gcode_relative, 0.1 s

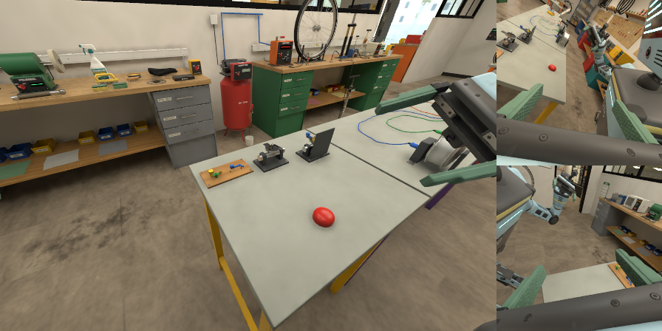R 387 -272 309, 13 95 -28, 91 1 42, 110. L 340 234 315, 5 -97 -24, -91 -14 38, 110. Base. Camera 213 -15 432, 78 -14 -61, -18 -98 0

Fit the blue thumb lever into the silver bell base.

M100 (base) -4.1 -16.3 2.0
